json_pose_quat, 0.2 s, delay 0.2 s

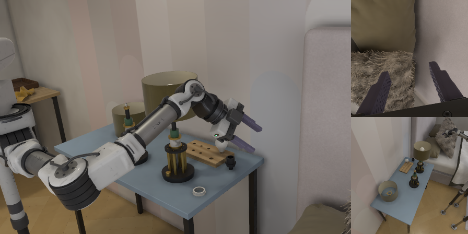R 917 -105 387, 75 -3 -66, 52 64 56, 58. Base. Camera 641 -964 802, 7 93 -35, 99 -11 -8
{"arm": {"position": [0.917, -0.105, 0.387], "rotation": [0.382, 0.391, 0.822, 0.161], "gripper": 0.058}, "base": [0.000, 0.000, 0.000]}

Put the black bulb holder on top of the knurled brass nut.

{"arm": {"position": [0.902, -0.080, 0.348], "rotation": [0.330, 0.265, 0.886, 0.191]}}
